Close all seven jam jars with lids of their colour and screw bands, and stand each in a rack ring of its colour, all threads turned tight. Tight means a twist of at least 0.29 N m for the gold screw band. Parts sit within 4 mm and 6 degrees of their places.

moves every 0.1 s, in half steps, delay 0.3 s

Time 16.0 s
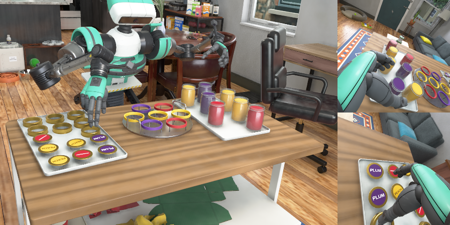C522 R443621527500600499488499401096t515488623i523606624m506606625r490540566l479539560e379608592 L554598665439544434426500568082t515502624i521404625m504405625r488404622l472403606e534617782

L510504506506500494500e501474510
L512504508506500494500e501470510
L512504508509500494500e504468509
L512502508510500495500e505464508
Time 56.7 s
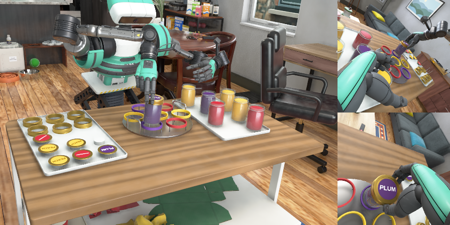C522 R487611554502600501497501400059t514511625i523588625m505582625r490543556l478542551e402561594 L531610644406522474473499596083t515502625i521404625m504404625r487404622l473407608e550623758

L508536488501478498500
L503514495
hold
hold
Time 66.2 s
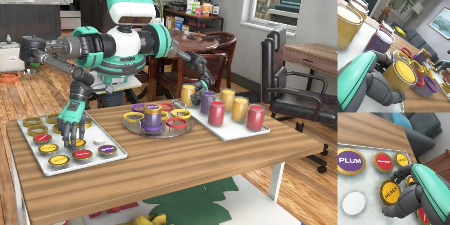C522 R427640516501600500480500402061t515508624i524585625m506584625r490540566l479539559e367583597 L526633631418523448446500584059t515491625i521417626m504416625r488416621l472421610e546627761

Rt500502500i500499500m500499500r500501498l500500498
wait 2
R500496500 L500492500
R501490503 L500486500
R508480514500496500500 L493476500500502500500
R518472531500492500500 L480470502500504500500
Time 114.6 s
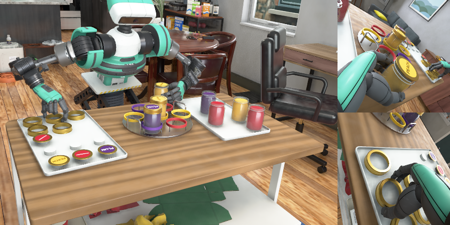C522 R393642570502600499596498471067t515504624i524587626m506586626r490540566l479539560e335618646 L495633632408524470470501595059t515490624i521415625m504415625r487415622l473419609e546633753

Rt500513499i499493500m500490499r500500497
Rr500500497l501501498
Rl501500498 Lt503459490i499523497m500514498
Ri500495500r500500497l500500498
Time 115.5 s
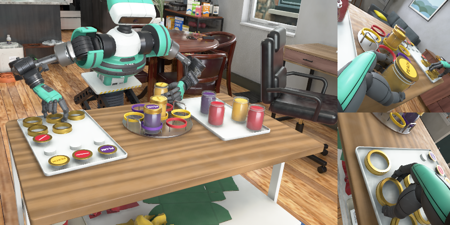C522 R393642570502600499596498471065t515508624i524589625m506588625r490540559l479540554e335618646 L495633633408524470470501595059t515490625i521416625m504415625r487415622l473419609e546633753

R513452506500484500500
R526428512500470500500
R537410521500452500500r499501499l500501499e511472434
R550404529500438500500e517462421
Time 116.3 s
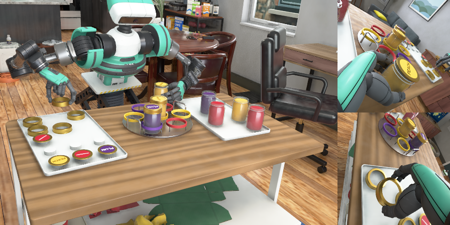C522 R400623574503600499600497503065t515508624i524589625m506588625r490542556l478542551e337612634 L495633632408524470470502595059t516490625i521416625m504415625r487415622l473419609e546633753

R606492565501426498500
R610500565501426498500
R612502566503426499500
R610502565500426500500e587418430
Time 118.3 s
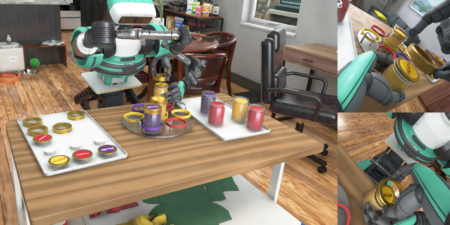C522 R496612631500600502426498567065t515508624i524589625m506588625r490542556l478542551e437566601 L495633632408524470470502595059t515490624i521416625m504415625r487415622l473419609e546633753

R500504500t500516499i500494500r500501500
R502512501m500490499
R502522501
R502526501
R500528500
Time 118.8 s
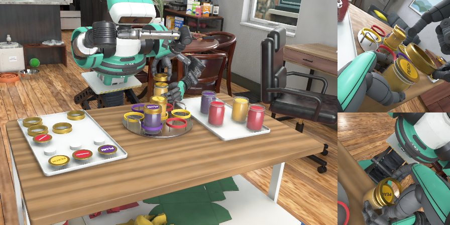C522 R496612631501600502426499567065t515508624i524588625m506588625r490542556l478542551e437566601 L495633632408524470470501595059t515490624i521416625m504415625r487415622l473419609e546633753

R500526500e503502499
R500520500500504500500e498500499
R500512500499512502500
R500506500500544500500
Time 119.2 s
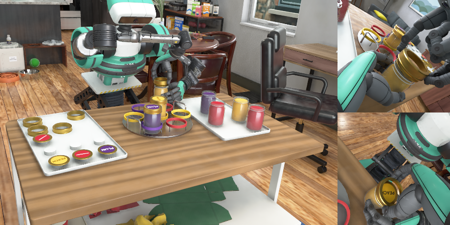C522 R497617632500600502426499567065t515508624i524588625m506587625r490543556l478542551e438568601 L495633632408524470470501595059t515490624i521416625m504415625r487415622l473419609e546633753

R499502497500578500500t502517499
R499500497501604498500e421520457
R498500499500616500500e400524455
R497500498500622500500
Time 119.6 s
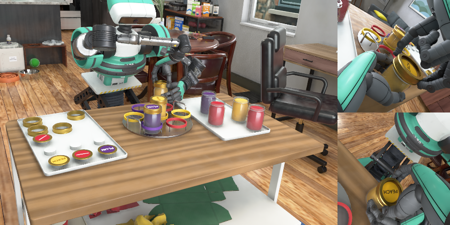C522 R497620632500600501434499576065t514508624i524588625m506587625r490543556l478542551e436569599 L495633633408524470470502595059t515490624i521415625m504415626r487415622l473419609e546633753

R497500498501622498500e388486483 L500500500
R497500498501622498500
R497500498501620498500e400452512
R498500499501612498500
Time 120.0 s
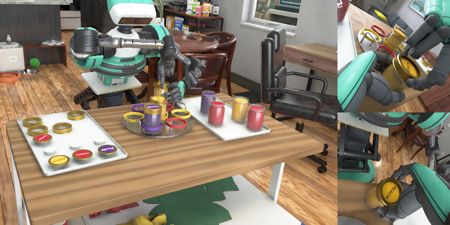C522 R497620631500600501505499600065t514508624i524588625m506588625r490543556l478542551e418572591 L495633632408524470470501595059t515490624i521415625m504415626r487415622l473419609e546633753

R498500499499606497500e444420543
R497500501500596500500
R499498502500586500500e489394573
R500498500500578500500
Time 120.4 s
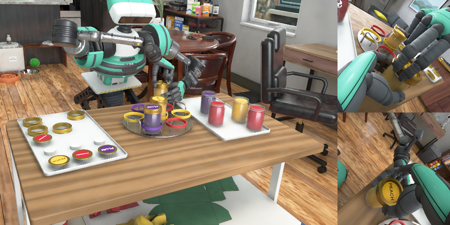C522 R496621631501600501576499565065t515508624i524589625m506588625r490543556l478542551e399563593 L495633632408524470470501595059t515490624i521415625m504415626r487415622l473419609e546633753

R498498499500576500500e515416573
R497500501500578500500e524454544
R500500500500580500500e533480519
R502500501500588500500t501515499i499493500e551494506
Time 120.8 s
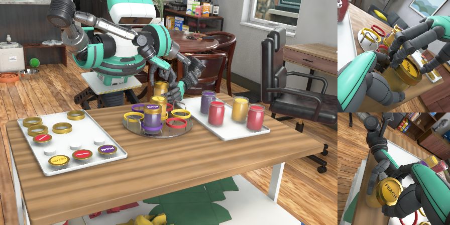C522 R496621631501600501600499509065t516508624i524589625m506588625r490543556l478542551e396544606 L495633632408524470470501595059t515490624i521415625m504415626r487415622l473419609e546633753

R503500499500602500500e576508496 Ll500501500
R503500502500616500500t500516499e603522487
R503500502501620498500e617538484
R503498502500612500500e614550485
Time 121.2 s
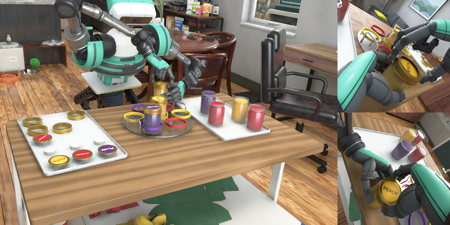C522 R496621631501600500589499455065t516508624i524589625m506588625r490543556l478542551e402538612 L495633632408524470470501595059t515490624i521415625m504415626r487415622l473419609e546633753

R502498501500594500500
R502500501500566500500t501509500i499497500m500495500
R500500500499534502500t501501500i500499500m500499500
Rt501499500i500501500m500501500
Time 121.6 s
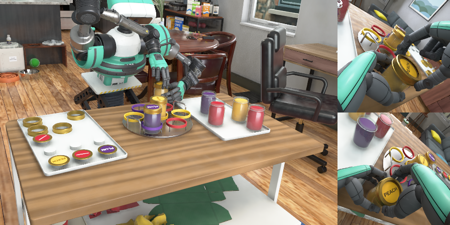C522 R496621632501600500530499405065t515507624i524588625m506587625r490543556l478542551e423544609 L495633632408524470470501595059t515490624i521415625m504415626r487415622l473420609e546633753

R499502497t501499500i500502500m500502500
R501502498500490500500t501499500i500503500m500502500
R501500498500470500500t501498500i500503500m500503500
R500500500500442500500t501494500i500505500m500505500r500499502l500499501
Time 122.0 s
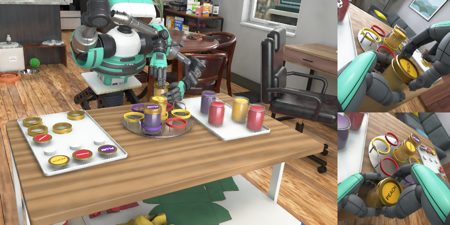C522 R496621632500600499501499400067t514505624i524588625m506588625r490543556l478542551e431546612 L495633632408524470470501595059t515490624i521415625m504415626r487415622l473420609e546633753

R498500499500414500500i500503500m500504500r500498506l501498505 Lt503459490l498499500
R498500499500394500500r500499504l500498504
R498500499500384500500t499500500r500497504l501498506e394546442
R499500502500384500500r500498504
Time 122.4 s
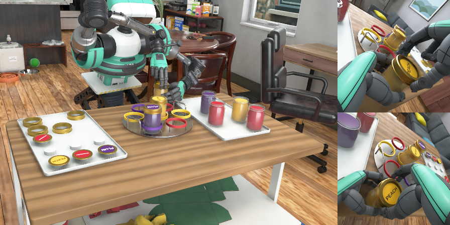C522 R497621631500600499521499402074t516502624i524592625m506591625r490543556l478542551e427546609 L495633632408524470470501595059t515490624i521415625m504415626r487415622l473420609e546633753

R499498502500386500500l501499504
R500500500500390500500t500501500e422564467
R501500498501398498500r500500502
R503500499501404498500r500501502
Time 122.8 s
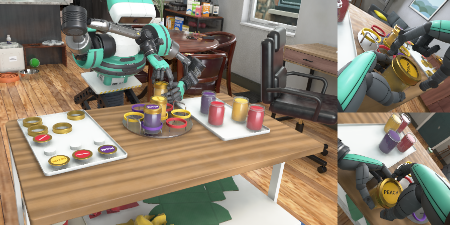C522 R496622631501600499583499444079t515499624i524594625m506594625r490539562l478539557e407555597 L495633632408524470470501595059t516490625i521415625m504415626r487415622l473419609e546633753

R503498499503406499500
R501498498503404499500
R500500500502400501500
R500502500500392500500
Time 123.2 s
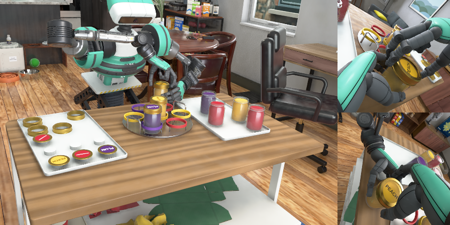C522 R496622631501600499599499513079t515500624i524594625m506594625r490539565l479539559e396567592 L495633632408524470470501595059t516490625i521415625m504415626r487415622l473419609e546633753

R502500501500386500500
R502500501501382498500e594532501
R501500503500382500500
R501500503500382500500e608510521
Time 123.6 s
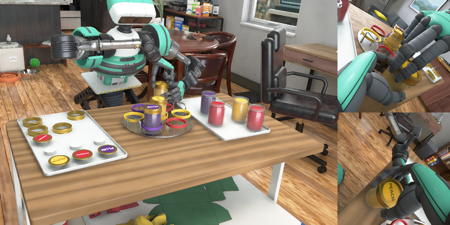C522 R496621631501600500568499573079t515500624i524594625m506594625r490540566l479539559e402579588 L495633632408524470470501595059t516490625i521415625m504415626r487415622l473419609e546633753

R502498501497382501500
R502500501497382501500e601498538 Lt501459489l500501500
R500500500497398501500t500506500i500495500m500495500
R500500500497428501500t500511500i500489500m500489500e556490528
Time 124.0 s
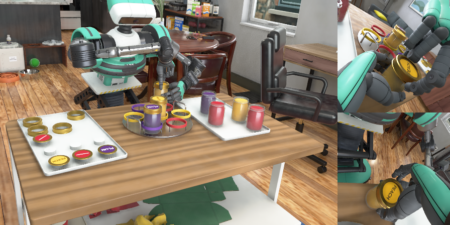C522 R496621632502600502493498600079t515500624i524594625m506594625r490540566l479539559e421584590 L495633632408524470470501595059t516490625i521415625m504415626r487415622l473419609e546633753

R500500500497458501500t500512500i500488500m500488500
Rt500502500i500501500m500501500e515486510
Rt500508500i499501500m500502499r500500498l500501499
R501500498t500514500i499497500m500499499r500500497l501500497
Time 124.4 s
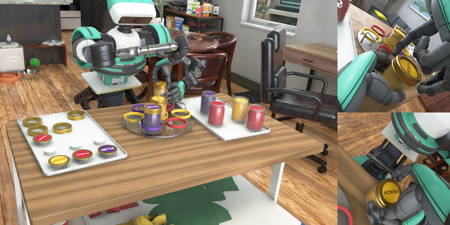C522 R496621632501600503431498573069t515504624i524589625m506589625r490540566l479539559e437584596 L495633632408524470470501595059t516490624i521416625m504415626r487415622l474420609e546633753

Rt500516500i499494500m500495499
Rt500518499i500491500m500492499r500500497l501501497
Rm500491499r500500497l501500497 Ll498500500
Rt501519498i499490500m500491499l500500498
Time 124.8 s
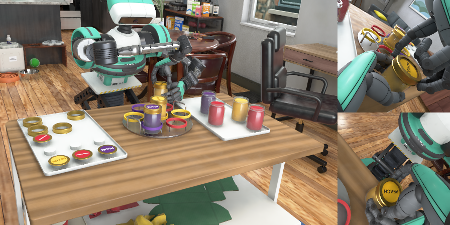C522 R497621631501600502426499567066t516506624i524588625m506588625r490540564l479539558e439582597 L495633632408524470469501595059t515490624i521416625m504415626r487415622l474420609e546633753

R500500500500520500500t501524498i499488500m500489499r500500497l500500498
R501498498500546500500l500500498
R501500498501580498500t502525498r500501497l500501498e438500470
R500500500501606498500t502525497i499487499l500501498
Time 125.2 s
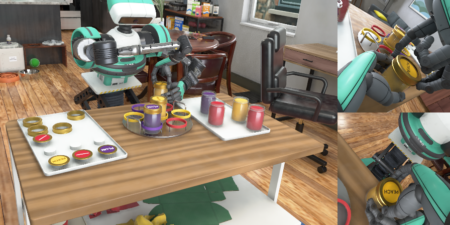C522 R497621632501600502426499567065t515507624i524587625m506587625r490540561l479539555e439582597 L495633632408524470469501595059t515490624i521416625m504415626r487415622l473420609e546633753

R498500499501622498500e390492463
R498500499501624498500r500501499l500501499
R498500499501624498500e383478482
R500500500501624498500
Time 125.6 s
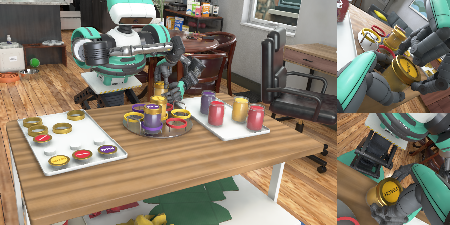C522 R497621631502600501467499594064t515508625i524587625m506587625r490541558l479540552e428583592 L495633632408524470470502595059t515490624i521416625m504415626r487415622l473420609e546633753

R500500500501618498500t503524497r499501499l500501499e407458505
R500500500501610498500
R500500500501602498500
R499500502503596499500e473440523
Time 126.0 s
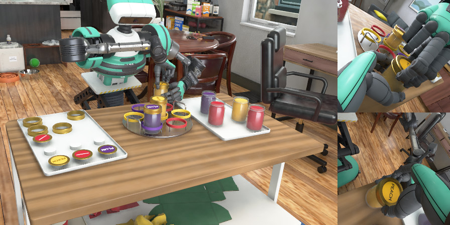C522 R497622631502600500550499586064t515508624i524587625m506587625r490541557l478541551e406579588 L495633632408524470470501595059t515490624i521415625m504415626r487415622l473420609e546633753

R501500503503594499500
R502500501500594500500
R500500500500596500500e536456518
R500500500500598500500
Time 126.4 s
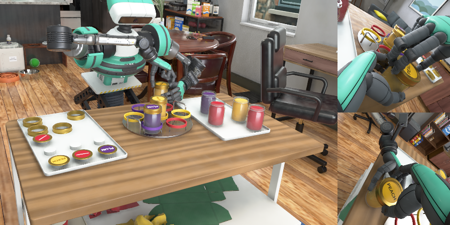C522 R496622631502600499595499531064t516508624i524587625m506587625r490542556l478542551e395568591 L495633632408524470470501595059t515490624i521416625m504415626r487415622l473420609e546633753

R502500501500602500500
R502498501500598500500
R502498501498578499500
R502498501498554499500e556472528
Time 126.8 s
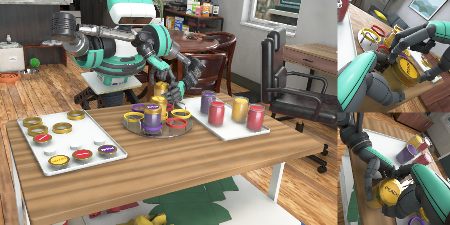C522 R496622631501600499594499467064t515508624i524587625m506587625r490542556l478542551e401558595 L495633632408524470470501595059t515490624i521416625m504415626r487415622l473420609e546633753

R502498501499536502500
R500498500499528502500
R500498500500524500500 Lt503459489
R502498501500524500500t504525498r500501499
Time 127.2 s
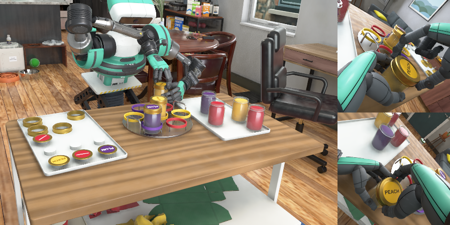C522 R496622631501600499563498423064t515508624i524587625m506587625r490542556l478542551e415551601 L495633632408524470470501595059t515490624i521415625m504415626r487415622l473420609e546633753

R502498501500524500500
R502498501500522500500
R500500500500522500500e518490516
R500500500500522500500t507525497i498488500
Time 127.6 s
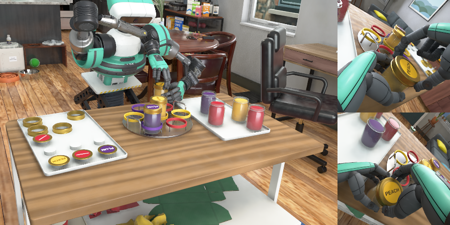C522 R496622632500600499548499412064t515508624i524587625m506587625r490542556l478542551e420549604 L495633632408524470470501595059t515490624i521415625m504415626r487415622l473420609e546633753

R500498500500524500500
R500498500500522500500
R500498500500518500500t511525497m498488498
R500500500500496500500 L500498500500500500500
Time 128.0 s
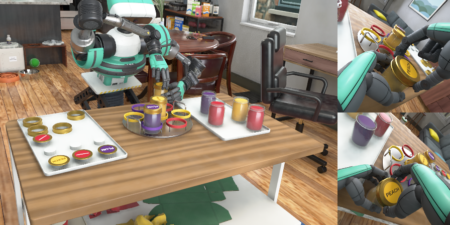C522 R496622632500600499535499406064t512508624i525586625m507587625r490543555l478542550e424548606 L495633632407524471470501595059t515490624i521415625m504415626r487415622l473420609e546633753

Rt513525497i497488499
R498500499
hold
hold
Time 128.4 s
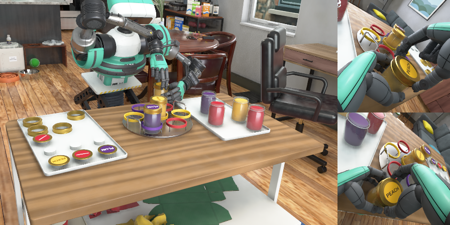C522 R496622632500600499528499404064t511508624i525586626m506587625r490543555l478542550e425547607 L495633633407524472471501596059t515490624i521415625m504415626r487415622l473420609e546633752

L500500500t502475496i499514499m500509499r500504500
Lt500496500i500502500m500502500r500501500
Rt511525497i497487500 Lt500501500i500499500m500499500r500499500l500499500
Lt500501500i500498500m500498500r500498500l500498500
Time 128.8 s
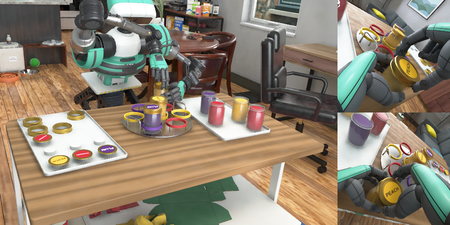C522 R496622632500600499531499405064t514508624i524587625m506586625r490543555l478542550e424548607 L495633632407524472472501596059t515490624i521415625m504415626r487415622l472420609e546633752

Lt500501500i500497500m500497500r500498500l500497500
Rt499525497m501492499 Lt500502500i500497500m500497500r500497500l500497500
Lt501508500i500493500m500493500r500493500l500490499
Rt496525497 Li500493500r500493499l500488498
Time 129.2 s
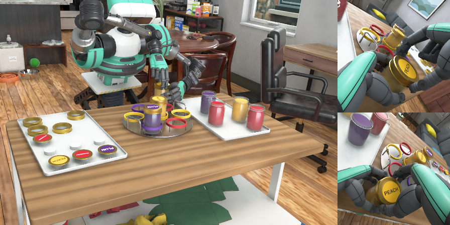C522 R496622632500600499531499405063t523507624i523587626m505585625r490543555l478542550e425548607 L495633632407524472471501596063t514492624i521414626m504414626r487413622l472418609e546633752

Rt496525497 Lt500505500i500496500m500497499r500496499
Lt500501500i500501500m500501499r500500499l501500500
R500496500t496524497i500486499 L502498501t500503500i500498500m500498500r500498500l500497499
R500488500 L508494503m500497500l500498499
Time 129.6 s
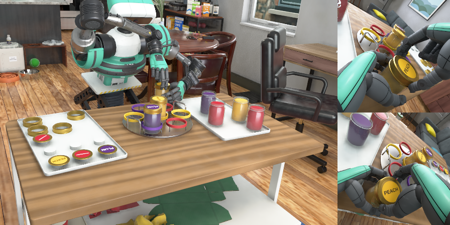C522 R496622632500600499530499405063t522508624i522588626m505585625r490543555l478542550e425548607 L495633632407524471471501596076t515498624i521407626m504407626r487407622l472408608e546633752

R498476499 L517488506
R498458499m501489498 L530480512
R496442495 L544470514500498500500
R492426483500504500500e465482504 L557456508
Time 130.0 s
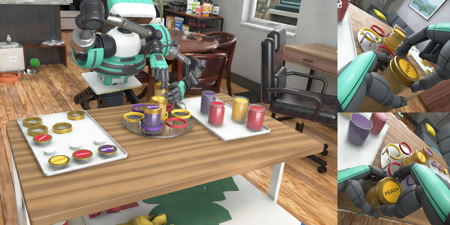C522 R496622632500600499530500405064t517508624i523588626m505586625r490543555l478542550e425548607 L496633633407524471471501596081t515502624i521405626m504405626r487404622l473404606e546633753

R487418468500506500500e454482502 L562440499500496500500
R479414451500510500500e446486499 L569424489499492502500
R473418438500512500500e442494494 L570414483499490502500
R469426426500512500500e442502491 L573410478500490500500
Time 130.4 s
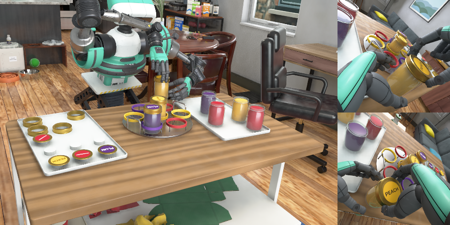C522 R496612630500600499529499404064t516508624i524587625m506586625r490543555l478542550e420545607 L504628634408524470470501595083t515502624i521404626m504404625r487404622l473403606e547629755

R464442418500512500500e442510487 L576418477500490500500
R461464409497512501500e442518482 L583434474500488500500
R458480402497514501500e444522481 L592454471499488502500
R456492398500514500500e445528482 L601476467499490502500
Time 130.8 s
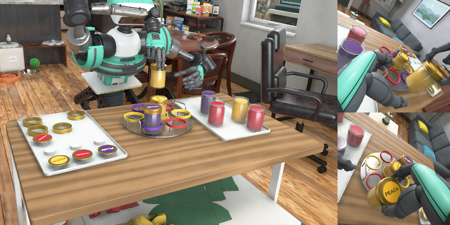C522 R491596619500600500522500403064t516508624i524587625m506586625r490543555l478542550e408544606 L518612631409524465464501593083t515502624i521404626m504404625r487404622l473403606e551624752

R454496397500514500500e447530483 L604494467500490500500
R453500394500512500500e450532485 L601508467500490500500
R456500398497512501500e457528489 L589520471500488500500
R459508408497514501500e467528488 L568546479500488500500
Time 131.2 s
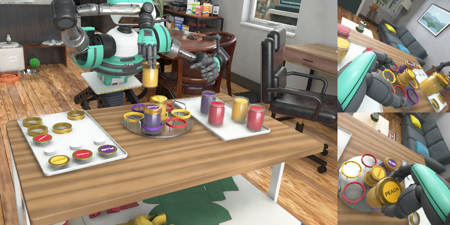C522 R482591599500600500513500401064t516508624i524587625m506586625r490543555l478542550e397548602 L537602625412523458457501590083t515502624i521404626m504404625r487404622l473403606e554622745

R466524426497514501500t499524497m501489498e476526489 L544570487500488500500
R476546449498512499500e483524489 L519586496500490500500
R485564471498510499500e490524489 L504586500502492501500
R493568488500508500500e498522489 L499566502500494500500
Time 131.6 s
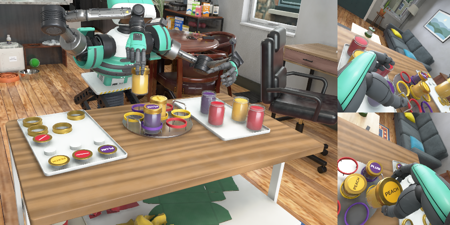C522 R474592579500600500504500400064t516508624i524587625m506586625r490543555l478542550e388555599 L556606618415524452451501587083t515502624i521404626m504404625r487404622l473403606e555625737

R498558499e504516490 L499542502500496500500
R501536503
R501516503
Rt502524497
